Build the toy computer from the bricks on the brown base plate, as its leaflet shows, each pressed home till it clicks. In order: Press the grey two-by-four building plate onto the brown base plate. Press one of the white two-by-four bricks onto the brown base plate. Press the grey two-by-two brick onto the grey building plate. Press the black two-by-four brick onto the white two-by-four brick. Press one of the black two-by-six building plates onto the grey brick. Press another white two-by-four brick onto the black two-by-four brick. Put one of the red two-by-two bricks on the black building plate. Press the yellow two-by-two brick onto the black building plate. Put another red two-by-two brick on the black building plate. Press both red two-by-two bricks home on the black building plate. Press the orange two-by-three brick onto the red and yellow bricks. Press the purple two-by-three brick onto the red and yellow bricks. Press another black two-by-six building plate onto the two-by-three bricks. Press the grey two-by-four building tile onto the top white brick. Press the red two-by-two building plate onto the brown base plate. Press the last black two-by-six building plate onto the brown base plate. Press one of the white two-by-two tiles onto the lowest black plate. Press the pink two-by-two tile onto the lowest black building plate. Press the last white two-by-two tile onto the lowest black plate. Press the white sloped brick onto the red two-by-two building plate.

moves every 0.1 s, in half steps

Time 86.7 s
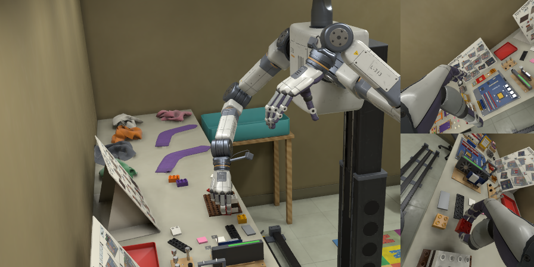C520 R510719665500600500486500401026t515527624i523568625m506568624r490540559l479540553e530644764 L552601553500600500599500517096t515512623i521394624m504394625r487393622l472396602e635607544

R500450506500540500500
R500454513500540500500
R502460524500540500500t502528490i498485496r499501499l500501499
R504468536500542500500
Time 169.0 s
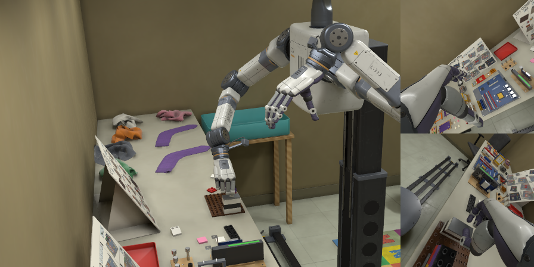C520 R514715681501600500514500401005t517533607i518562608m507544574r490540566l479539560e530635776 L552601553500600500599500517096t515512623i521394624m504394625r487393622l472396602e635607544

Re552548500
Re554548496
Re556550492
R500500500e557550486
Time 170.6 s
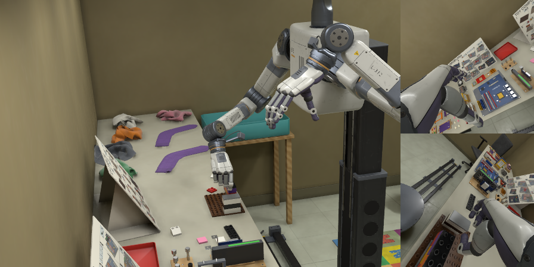C520 R511711689500600500522500402025t516519608i516575607m507544574r490540566l479539560e551651775 L552601553500600500599500517096t515512623i521394624m504394625r487393622l472396602e635607544

R466512602500476500500
R464512606500474500500t500500499
R464512606500474500500
R465512605500474500500
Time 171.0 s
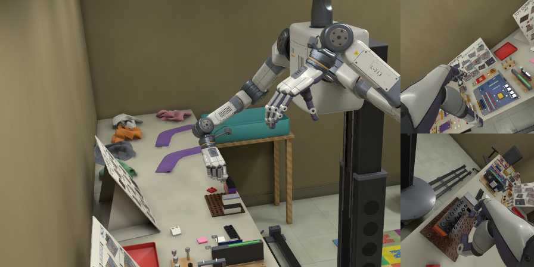C520 R504714710500600500538500407025t516519606i516575607m507544574r490540566l479539560e550644783 L552601553500600500599500517096t515512623i521394624m504394625r487393622l472396602e635607544

R465514605500474500500
R466520602500474500500
R468532592500474500500
R477550563502476499500
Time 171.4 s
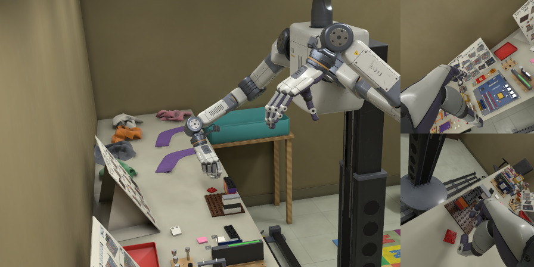C520 R498718729500600499553499415025t516519606i516575607m507544574r490540566l479539560e547641785 L552601553500600500599500517096t515512623i521394624m504394625r487393622l472396602e635607544

R489564530503478500500
R498560507501482502500
R500542500501486502500
R500522500
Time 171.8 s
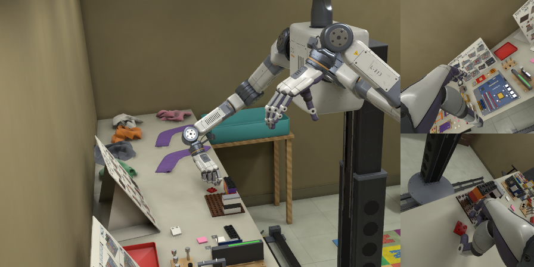C520 R497729731500600499562499422025t516519606i516575607m507544574r490540566l479539560e544644779 L552601553500600500599500517096t515512623i521394624m504394625r487393622l472396602e635607544

R500510500500496500500
hold
hold
hold
R500508500
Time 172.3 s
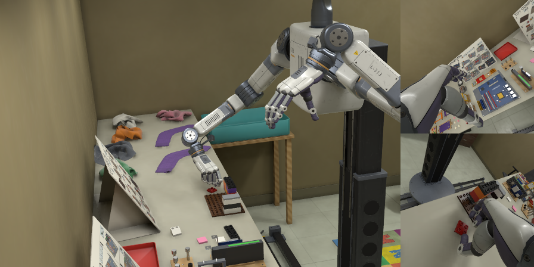C520 R497729731500600499563499422025t516519606i516575607m507544574r490540566l479539560e543645778 L552601553500600500599500517096t515512623i521394624m504394625r487393622l472396602e635607544

R500518500
R502526499
R500526497
R500522500503500500500
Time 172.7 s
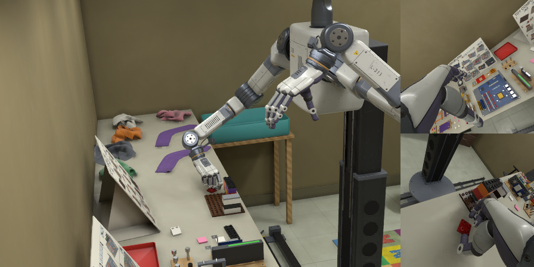C520 R497733731500600499563499422025t516519606i516575607m507544574r490540566l479539560e543646775 L552601553500600500599500517096t515512623i521394624m504394625r487393622l472396602e635607544

R500516500
R500508500
R500504500
hold
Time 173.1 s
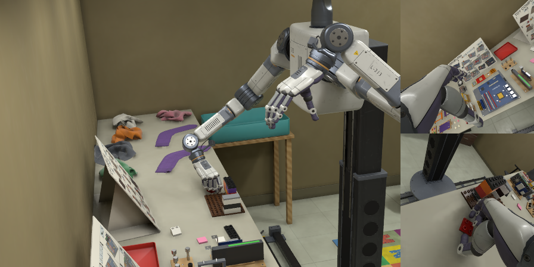C520 R497736731500600501563500422025t516519606i516575607m507544574r490540566l479539560e543647774 L552601553500600500599500517096t515512623i521394624m504394625r487393622l472396602e635607544

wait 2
Rt501504500i501495500
hold
Rt500504500
Ri500496500
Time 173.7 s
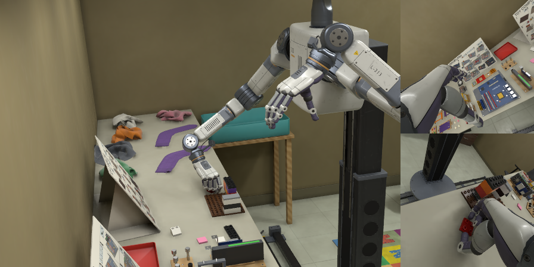C520 R497736731500600501563500422019t517523606i517570607m507544574r490540566l479539560e543647774 L552601553500600500599500517096t515512623i521394624m504394625r487393622l472396602e635607544

Rt500501500i500496500
Rt500502500i500496501
Rt501503500i501496501
Rt500499500i500499500
Rt500503499i500497498m500500499r500500499l500500499
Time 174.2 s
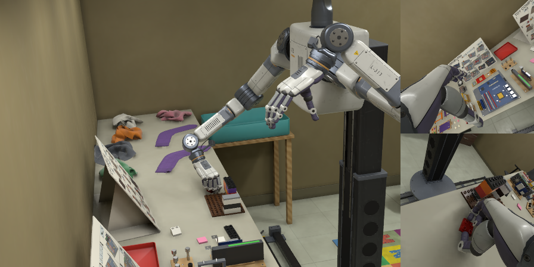C520 R497735731500600501563500422016t517524607i517566608m507544574r490540566l479539560e543647774 L552601553500600500599500517096t515512623i521394624m504394625r487393622l472396602e635607544

Ri500497498m500500497r500500497l500500498
Rt501505498i501496498l500500497
Rt500505498i501494498m500500497r500500497
R499494498500502500500t500505498m500500497r500501497l501501498
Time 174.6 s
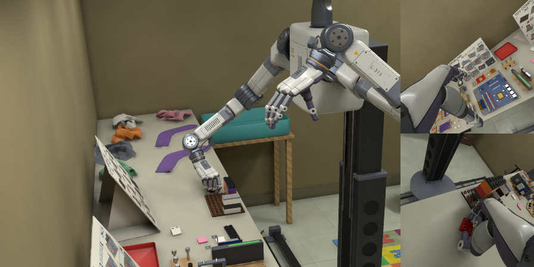C520 R497735731500600501563500422015t517525607i517567608m507544570r490540562l478539557e543647774 L552601553500600500599500517096t515512623i521394624m504394625r487393622l472396602e635607544

R499482496500506500500t500506498i501493497m500500497l501501498
R491470484500510500500
R482464463498516501500t500507497i501491496m500500497r500501498l500501498
R470470439498522501500
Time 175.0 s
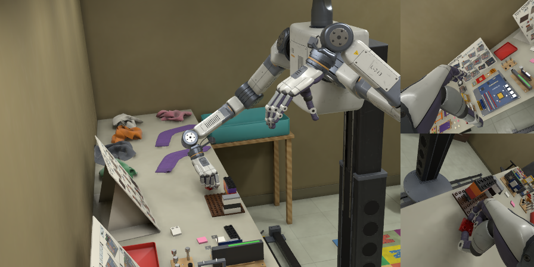C520 R495730727500600500556500417015t517525607i517567608m507544567r490541560l479541554e543646776 L552601553500600500599500517096t515512623i521394624m504394625r487393622l472396602e635607544

R463484422500524500500t500508497i502490496m500500497r500501497l500501498
R466494413499524498500t500509497m500501498l500501498
R475498408500524500500
R491498408500524500500t500510496m500501498r500501498l500500498
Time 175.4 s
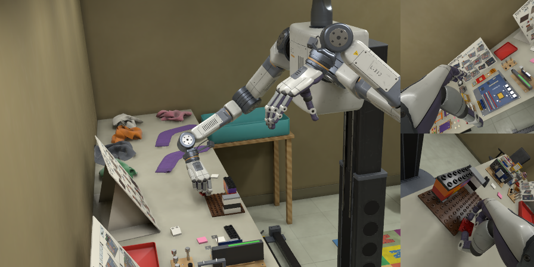C520 R489729710500600500542500409016t517525607i518567608m507545564r490542558l478542552e540649768 L551601553500600500599500517096t515512623i521394624m504394625r487393622l472396602e635607544

R507498405500524500500
R525500411500524500500
R536498412498524501500
R541502421498524501500
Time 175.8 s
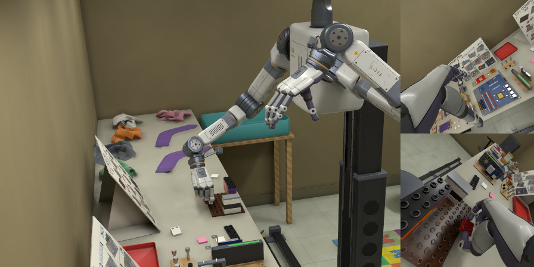C520 R494728692501600500527500404016t517525607i518567608m507545563r490543556l478541551e542653763 L552601553500600500599500517096t515512623i521394624m504394625r487393622l472396602e635607544

R539506431498522501500
R528512453500518500500
R515516474
R505516491500504500500
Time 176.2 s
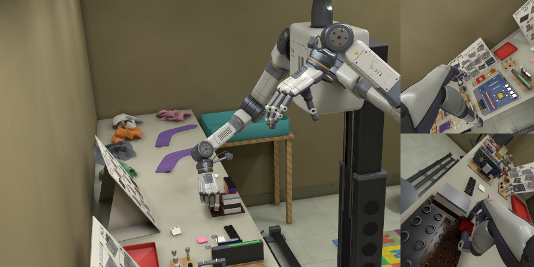C520 R499731684500600500517500401016t517525607i518567608m507545563r490543556l478541551e546657760 L552601553500600500599500517096t515512623i521394624m504394625r487393622l472396602e635607544

hold
hold
hold
R501504502
R500508503
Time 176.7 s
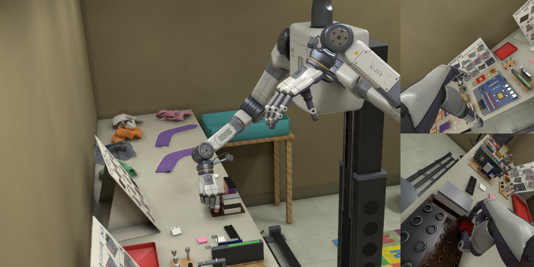C520 R499732684500600500516500401016t517525607i518567608m507545563r490543556l478541551e547657760 L552601553500600500599500517096t515512623i521394624m504394625r487393622l472396602e635607544

R500510503
R500510500
hold
hold
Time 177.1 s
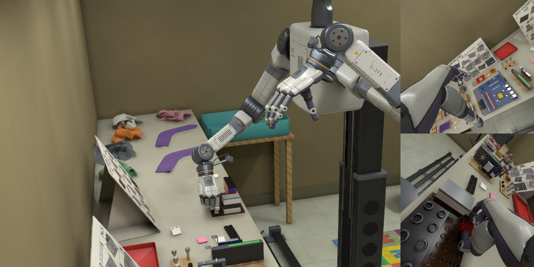C520 R499733684500600500516500401016t517525607i518567608m507545563r490543556l478541551e547658759 L552601553500600500599500517096t515512623i521394624m504394625r487393622l472396602e635607544

hold
R500502500t500505498i500495498
R500500500t500501500i500499500
Rt500498500i500502500
R500498500t500495500i500504500
R500492500i500505500
R500484500t500498500m500499504r500499502l500499503
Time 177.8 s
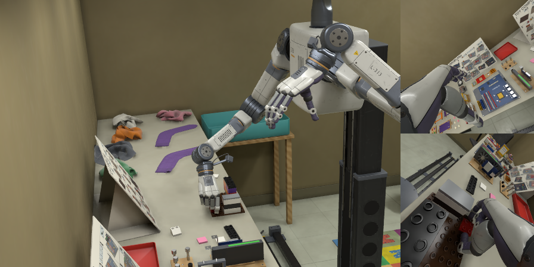C520 R499732684500600500516500401022t517521607i517571608m507545563r490543556l478541551e547657760 L552601553500600500599500517096t515512623i521394624m504394625r487393622l472396602e635607544

R498482501i499502500m500499506r500498506
R496486501m500500506l501498506
Rm500500506
R496498501m500500505r500500502l500500503
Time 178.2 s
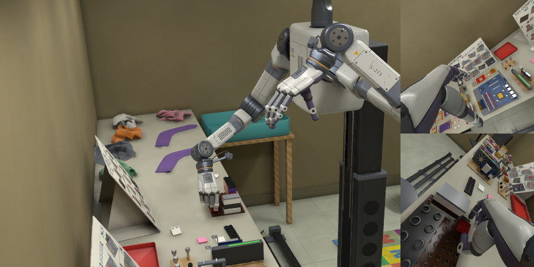C520 R498730684500600500516500401022t517521607i517572608m507544570r490541562l479539556e546657761 L552601553500600500599500517096t515512623i521394624m504394625r487393622l472396602e635607544

Rm500499504r500500502l500500502
Rr500500502
Rr500500502l501500502
Rt500511499i501489500r500500502
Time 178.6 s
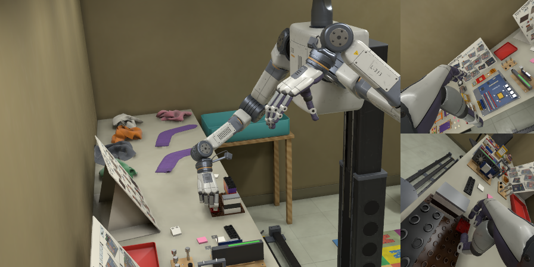C520 R498730684500600500516500401021t517521607i517572608m507543574r490541565l479539559e546657761 L552601553500600500599500517096t515512623i521394624m504394625r487393622l472396602e635607544

R500502500t500505498i501495498
Rt500503499i500496499
R502504499t500502500i500497499
R502504499t501505498i502490497m500500498r500500498l500500498
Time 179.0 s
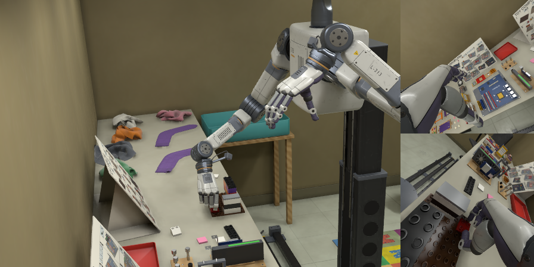C520 R498730684500600500516500401011t517528606i518564607m507543574r490541566l479539559e546657760 L552601553500600500599500517096t515512623i521394624m504394625r487393622l472396602e635607544

R500504500t500502500i500496501m500500501r500500501l500499500
Rt500502501
R500502500t500501501i500500501m500500501r500500501l500500501
Rt501508497i502492496m500500498r500500498l500501498
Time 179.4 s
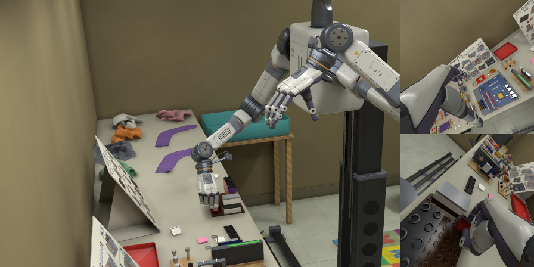C520 R498731684500600500516500401005t517532606i518560607m507543574r490541566l479539559e546657760 L552601553500600500599500517096t515512623i521394624m504394625r487393622l472396602e635607544

Rt500501499i500498499m499500500r500499500l500501500
Rt500499501i499503502r500500501l500500501
Rr500500501
R500504500t500499501
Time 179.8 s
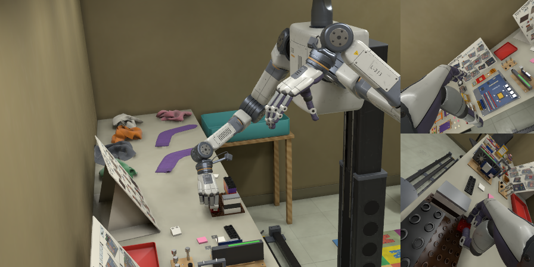C520 R498731684500600500516500401005t517532606i518561608m506543574r490540566l478539560e546657760 L552601553500600500599500517096t515512623i521394624m504394625r487393622l472396602e635607544

R500510500i500501500
R500514500
R501518502
R501522504
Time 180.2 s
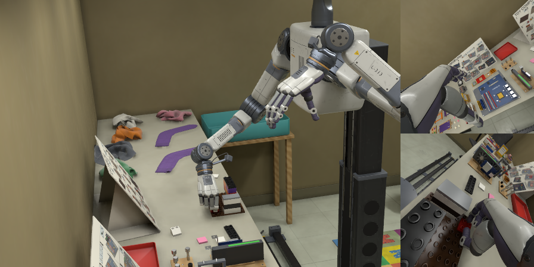C520 R498732684500600500516500401004t517533605i518561606m506543574r490540566l478539560e546657759 L552601553500600500599500517096t515512623i521394624m504394625r487393622l472396602e635607544

R502526506i499502502
R502524506t500499502
R504524507t500498503
Ri499502504
R502520506t500497504
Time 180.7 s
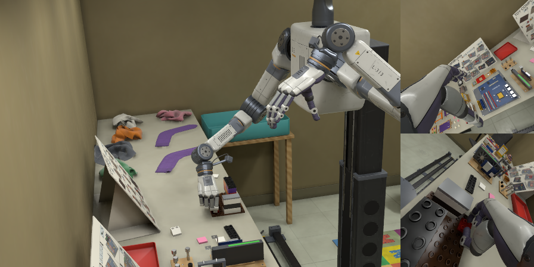C520 R498733684500600499516499401003t517534604i518561605m506543574r490540566l478539560e546658759 L552601553500600500599500517096t515512623i521394624m504394625r487393622l472396602e635607544

R500500500i499503505
R496478495e491490511
R496476495t501497503i499504504
R496482495t501500500i500501500
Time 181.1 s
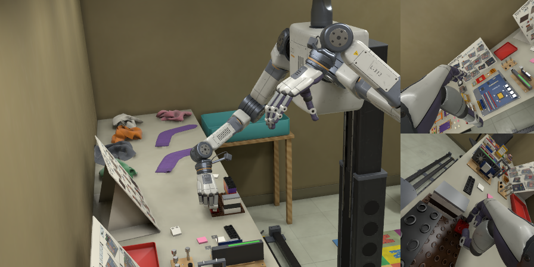C520 R497730683500600500516500401007t517531608i517563610m506543574r490540566l478539560e545656760 L551601553500600500599500517096t515512623i521394624m504394625r487393622l472396602e635607544

Rt500501499i500498498
hold
hold
R500484497500510500500t499489499i499511499
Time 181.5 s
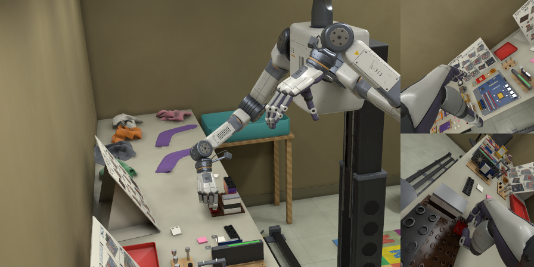C520 R497729683500600500516500401006t517532607i518562609m506543574r490540566l478539560e545656760 L552601553500600500599500517096t515512623i521394624m504394625r487393622l472396602e635607544

R502466496500520500500t499488500i499513499
R507456489500530500500t499490500
R510458478500536500500t499495500
R514464470500540500500
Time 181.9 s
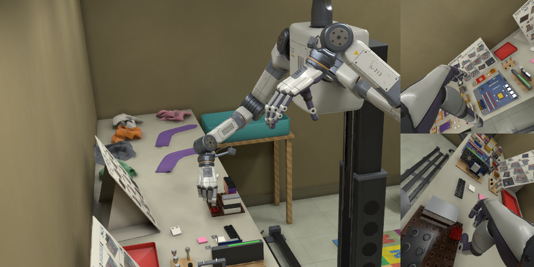C520 R498722681500600500499500400024t516520607i517575608m506543574r490540566l478539560e548656764 L552601553500600500599500517096t515512623i521394624m504394625r487393622l472396602e635607544

R513470463500540500500
R516478457500540500500
R520482455500542500500
R521488454500542500500
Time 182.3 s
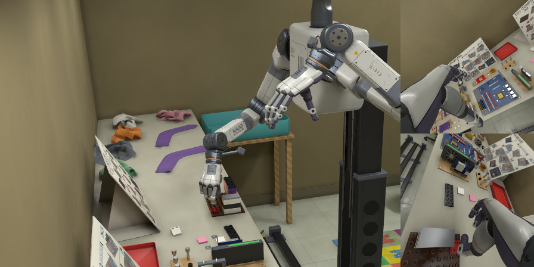C520 R501717673501600500472500404025t516519607i517575608m506543574r490540566l478539560e555660762 L551601553500600500599500517096t515512623i521394624m504394625r487393622l472396602e635607544

R520492455500540500500
R520498452500540500500
R518498453500542500500
R520500455501542502500
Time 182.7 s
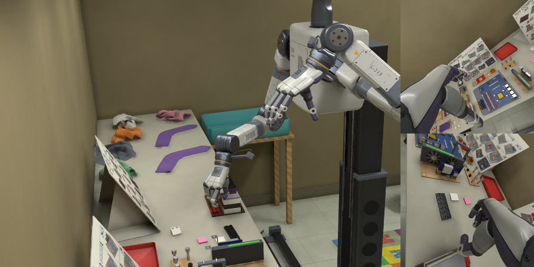C520 R505716664501600500446500416025t516519607i517575608m506543574r490540566l478539560e564666752 L552601553500600500599500517096t515512623i521394624m504394625r487393622l472396602e635607544

R520500455501540502500
R521500454501540502500e547520434
R518502453500540500500e532512442
R518508453500540500500e525508445
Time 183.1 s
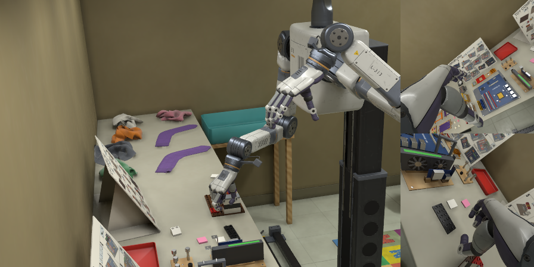C520 R509716655501600500425501433025t516519607i517575608m506543574r490540566l478539560e574670739 L552601553500600500599500517096t515512623i521394624m504394625r487393622l472396602e635607544

R518514456501540502500e520506446
R518524462501540502500e516504450
R513530466501540502500e513502453
R509540474500538500500e515500453
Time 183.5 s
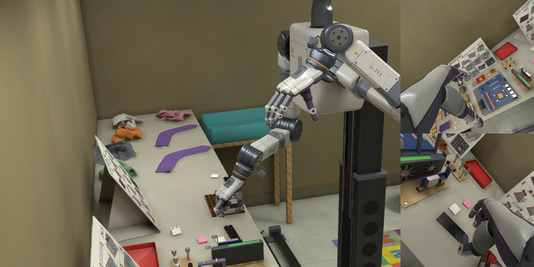C520 R512720647500600500410501456025t516519607i517575608m506543574r490540566l478539560e577671729 L552601553500600500599500517096t515512623i521394624m504394625r487393622l472396602e635607544

R507544481500536500500e512500458
R505542491500530500500e501498473
R503534495500522500500e496498483
R502520499500512500500
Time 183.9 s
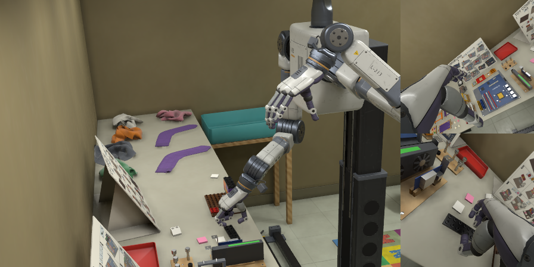C520 R514728645501600500403501475025t516519607i517575608m506543574r490540566l478539560e578671723 L552601553500600500599500517096t515512623i521394624m504394625r487393622l472396602e635607544

R500508500
hold
hold
R496504498500498500500
R492510496498496501500
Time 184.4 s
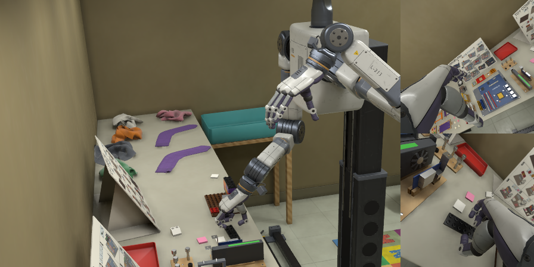C520 R513729645501600500403501477025t516519607i517575608m506543574r490540566l478539560e578671723 L552601553500600500599500517096t515512623i521394624m504394625r487393622l472396602e635607544

R493516498498496501500
R497518500
R500518500
R500518500
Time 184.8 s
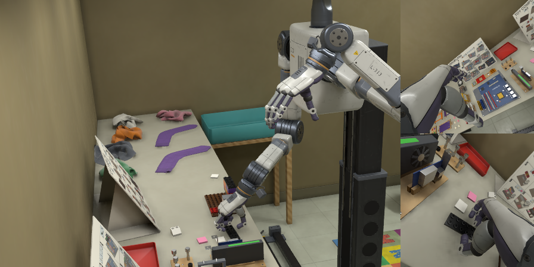C520 R512732644500600500403500475025t516519607i517575608m506543574r490540566l478539560e577671722 L552601553500600500599500517096t515512623i521394624m504394625r487393622l472396602e635607544

R500518500e490500501
R500516500e484500506
hold
hold
